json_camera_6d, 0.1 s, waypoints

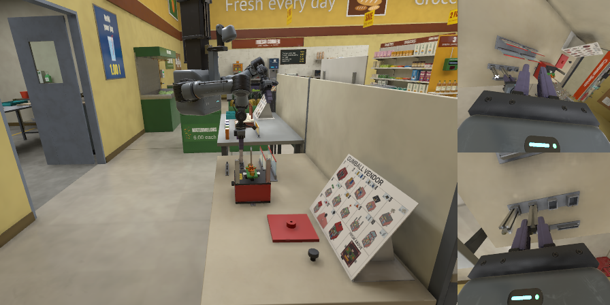R 82 -36 1674, 3 95 32, 0 32 -95, 19. L 267 -343 1678, 17 95 -26, 20 -29 -94, 20. Base. Camera 631, -3 -95 -32
{"right": {"position": [0.082, -0.036, 1.674], "rotation": [1.000, -0.026, -0.005, 0.003, 0.319, -0.948], "gripper": 0.019}, "left": {"position": [0.267, -0.343, 1.678], "rotation": [0.965, -0.109, 0.239, 0.199, -0.293, -0.935], "gripper": 0.020}, "base": [0.000, 0.000, 0.000]}

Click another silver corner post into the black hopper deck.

{"right": {"position": [0.094, -0.071, 1.614], "rotation": [1.000, -0.028, -0.011, -0.002, 0.316, -0.949], "gripper": 0.000}, "left": {"position": [0.267, -0.343, 1.678], "rotation": [0.965, -0.109, 0.239, 0.199, -0.293, -0.935], "gripper": 0.020}, "base": [0.000, 0.000, 0.000]}
